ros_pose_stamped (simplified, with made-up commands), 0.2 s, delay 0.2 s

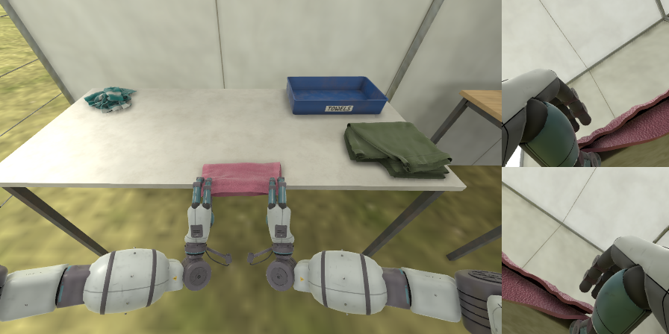R 649 -78 9, 100 -2 0, 0 1 100, 44, tips 22 26 153, 30 90 155, 5 91 154. L 649 144 8, 100 0 -1, -1 0 -100, 43, tips 22 -27 153, 30 -90 154, 6 -90 155. Base. Head 0 46. Camera 231 0 544, 70 0 -72, 0 -100 0
right_pose: {position: {x: 0.6489, y: -0.0783, z: 0.0088}, orientation: {x: 0.504, y: 0.496, z: 0.493, w: 0.508}}
right_gripper: {position: 0.0443}
right_thumb: {thumb_x: 0.0215, thumb_y: 0.0258, thumb_z: 0.1532}
right_index: {index_x: 0.0301, index_y: 0.0900, index_z: 0.1546}
right_middle: {middle_x: 0.0054, middle_y: 0.0910, middle_z: 0.1545}
left_pose: {position: {x: 0.6495, y: 0.1440, z: 0.0075}, orientation: {x: -0.499, y: 0.504, z: -0.498, w: 0.498}}
left_gripper: {position: 0.0428}
left_thumb: {thumb_x: 0.0216, thumb_y: -0.0271, thumb_z: 0.1530}
left_index: {index_x: 0.0299, index_y: -0.0902, index_z: 0.1544}
left_middle: {middle_x: 0.0056, middle_y: -0.0903, middle_z: 0.1545}
base: {forward: 0.0000, left: 0.0000, turn_left: 0.000}
head: {pan: 0.000, tilt: 0.801}

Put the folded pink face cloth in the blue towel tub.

right_pose: {position: {x: 0.6473, y: -0.0784, z: 0.0137}, orientation: {x: 0.504, y: 0.495, z: 0.493, w: 0.508}}
right_gripper: {position: 0.0336}
right_thumb: {thumb_x: 0.0211, thumb_y: 0.0320, thumb_z: 0.1537}
right_index: {index_x: 0.0301, index_y: 0.0848, index_z: 0.1544}
right_middle: {middle_x: 0.0054, middle_y: 0.0858, middle_z: 0.1543}
left_pose: {position: {x: 0.6457, y: 0.1440, z: 0.0113}, orientation: {x: -0.499, y: 0.504, z: -0.498, w: 0.498}}
left_gripper: {position: 0.0347}
left_thumb: {thumb_x: 0.0209, thumb_y: -0.0312, thumb_z: 0.1526}
left_index: {index_x: 0.0299, index_y: -0.0845, index_z: 0.1540}
left_middle: {middle_x: 0.0056, middle_y: -0.0836, middle_z: 0.1542}
base: {forward: 0.0001, left: 0.0000, turn_left: 0.000}
head: {pan: 0.002, tilt: 0.801}
